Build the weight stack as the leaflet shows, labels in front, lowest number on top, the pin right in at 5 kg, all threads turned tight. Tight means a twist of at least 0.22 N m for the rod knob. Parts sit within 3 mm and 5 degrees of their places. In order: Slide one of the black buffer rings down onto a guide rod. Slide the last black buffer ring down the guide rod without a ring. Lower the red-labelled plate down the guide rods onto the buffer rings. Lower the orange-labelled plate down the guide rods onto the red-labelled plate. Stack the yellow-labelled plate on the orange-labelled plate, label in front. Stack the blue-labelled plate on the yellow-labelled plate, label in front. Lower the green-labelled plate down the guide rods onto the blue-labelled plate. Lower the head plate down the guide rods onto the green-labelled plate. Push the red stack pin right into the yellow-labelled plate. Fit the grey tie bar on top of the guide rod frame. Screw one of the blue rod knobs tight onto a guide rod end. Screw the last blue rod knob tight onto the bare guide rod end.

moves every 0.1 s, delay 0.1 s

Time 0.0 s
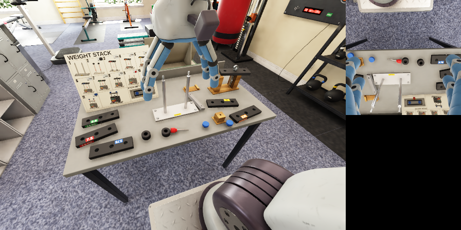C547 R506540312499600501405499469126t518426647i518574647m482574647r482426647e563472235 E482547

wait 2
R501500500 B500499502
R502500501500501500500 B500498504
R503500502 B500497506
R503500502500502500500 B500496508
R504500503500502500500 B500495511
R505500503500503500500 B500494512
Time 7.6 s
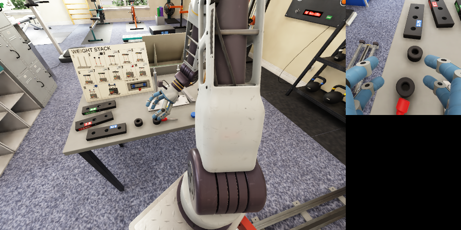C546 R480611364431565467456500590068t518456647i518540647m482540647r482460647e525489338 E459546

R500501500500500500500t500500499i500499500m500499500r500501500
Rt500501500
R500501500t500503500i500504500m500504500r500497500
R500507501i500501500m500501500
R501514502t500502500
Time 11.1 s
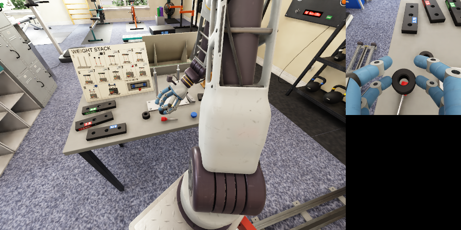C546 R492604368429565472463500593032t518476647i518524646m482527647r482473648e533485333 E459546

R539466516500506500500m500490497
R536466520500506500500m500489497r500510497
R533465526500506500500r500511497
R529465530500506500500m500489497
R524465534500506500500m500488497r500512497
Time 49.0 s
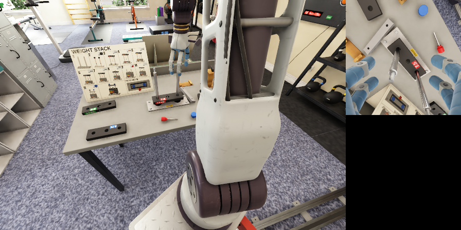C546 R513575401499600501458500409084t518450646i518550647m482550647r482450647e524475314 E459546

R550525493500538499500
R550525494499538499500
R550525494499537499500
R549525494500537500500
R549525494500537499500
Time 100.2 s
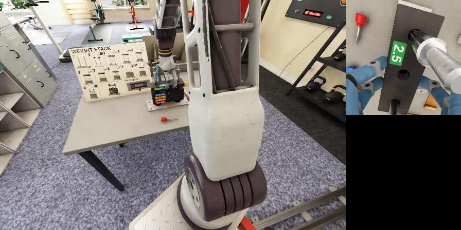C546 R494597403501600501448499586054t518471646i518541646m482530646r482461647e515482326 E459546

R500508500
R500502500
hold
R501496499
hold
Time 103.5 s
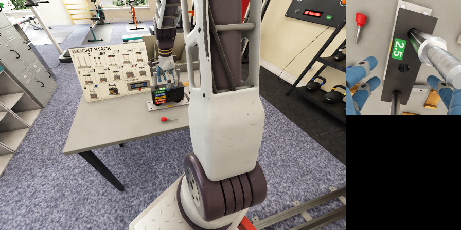C546 R494594403500600501448499586078t518453646i518547647m482547647r482453647e515482326 E459546

R500446500
R501448501t500498500i500502500m500503500r500498500
R506457504500502500500
R514470508499504500500m500502500
R527487516499507500500
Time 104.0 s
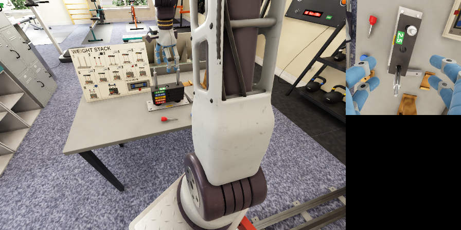C546 R496569404500600502450499586081t518451646i518548647m482549647r482452647e518477316 E459546

R538501522500510500500
R546508526500512500500
R548509527500513500500
R549509528500513500500
R549509528500513499500
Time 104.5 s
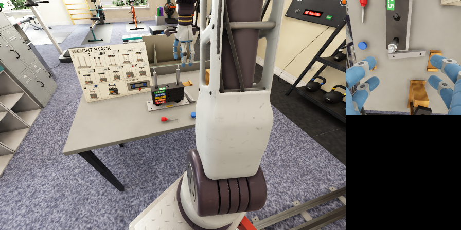C546 R517570416500600501467499595082t518451646i518549647m482549647r482451647e524480324 E459546

R549509528500513499500
R549509528500513500500
R550509528501513500500
R549509528501512499500
R549509528500512499500
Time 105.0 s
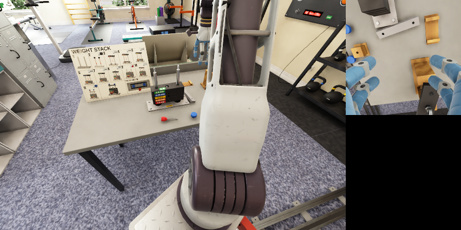C546 R543574431500600500490500600082t518451646i518549647m482549647r482451647e533488338 E459546

R549509528500513500500
R549509528500513500500
R549509528500513499500
R549510528500513499500
R548510527501512500500
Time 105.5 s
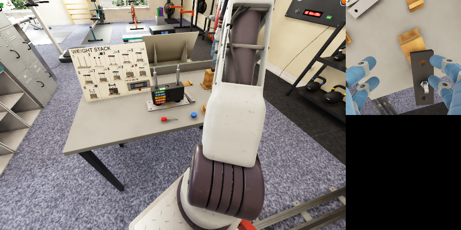C546 R569579446500600499513501599082t518451646i518549647m482549647r482451647e546504353 E459546

R542513524501510500500
R534517520500509499500
R521521513500506499500
R510521506
R503513502
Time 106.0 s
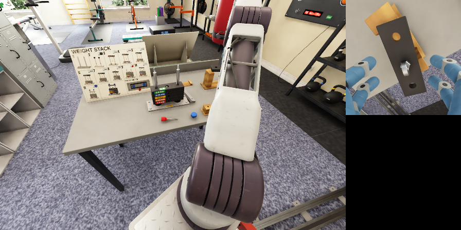C546 R586587455500600500528500596082t518451646i518549647m482549647r482451647e557527365 E459546

hold
hold
hold
R502507499
R504514499500501500500
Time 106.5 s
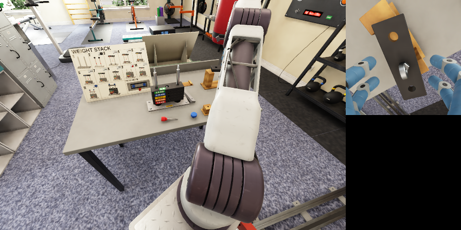C546 R587590456501600500528500596082t518451646i518549647m482549647r482451647e558528366 E459546

R504517499
R502516500
R501515500
R500514500
hold
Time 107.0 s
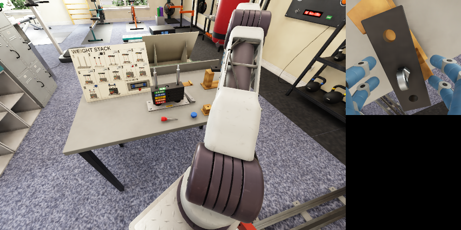C546 R588598456500600500529500596082t518451646i518549647m482549647r482451647e558529366 E459546

R500502500
hold
Rt500504500i500496500m500497500r500503500
Rt500506500i500495500m500495500r500504500
Rt500505500i500495500r500504500
Ri500495500m500495500r500505500
Rt500502500i500495500m500495500r500505500
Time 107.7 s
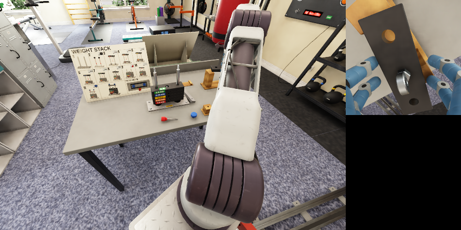C546 R588599456501600500529500596073t518456646i518545647m482545647r482454647e558529366 E459546

Rt500498500i500495500m500495500r500505500
Ri500495500m500500499r500505500
Ri500495500r500505500
Ri500495500m500501500r500505500
Rt500499500i500495500r500505500
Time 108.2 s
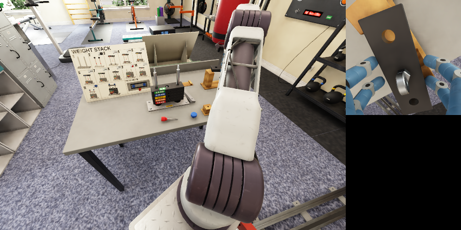C546 R588599456501600500529500596067t518454646i518538647m482543646r482461647e558529366 E459546

Ri500495500r500505500
Ri500495500r500505500
Ri500495500r500505500
Ri500495500r500505500
Rt500503500i500496499m500496500r500504499
Rt500507500i500491498m500490499r500509498
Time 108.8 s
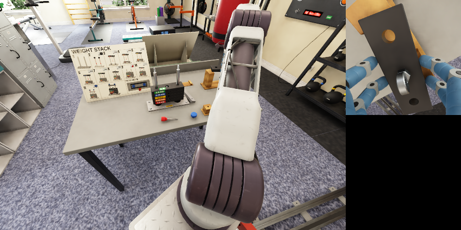C546 R588599456501600500529500596061t518454646i518531647m482544647r482468647e558529366 E459546

Rt500511499i500486496m500485498r500514496
Rr500514496
Rr500514497
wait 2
Rt500516498i500475492m500475495r500525492
R500498499t500527494i500461483m500459488r500539483
R499488498t500532492i500456479m500454484r500544479
R497476494r500544479
